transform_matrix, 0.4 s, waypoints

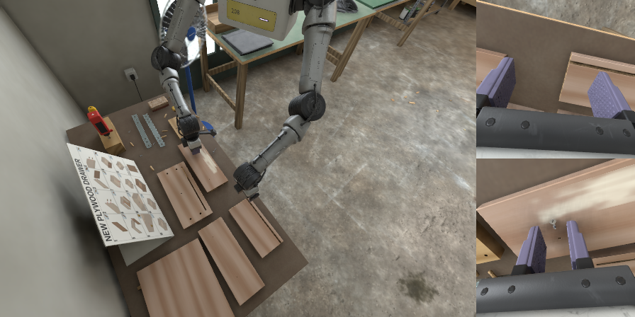R 492 -70 819, -1 0 -100, 60 80 0, 30. L 589 244 871, -20 -3 -98, 48 87 -13, 94. Base. Camera 961 343 1700, -50 -19 -85, -43 90 5
right matrix: -0.800 0.600 -0.006 0.492 0.600 0.800 0.003 -0.070 0.007 -0.001 -1.000 0.819; gripper: 0.030
left matrix: -0.855 0.479 -0.201 0.589 0.494 0.869 -0.033 0.244 0.159 -0.128 -0.979 0.871; gripper: 0.094
base: 0.000 0.000 0.000

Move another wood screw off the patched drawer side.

right matrix: -0.810 0.586 -0.006 0.492 0.586 0.811 0.003 -0.072 0.007 -0.001 -1.000 0.806
left matrix: -0.855 0.479 -0.201 0.589 0.494 0.869 -0.034 0.244 0.159 -0.128 -0.979 0.871
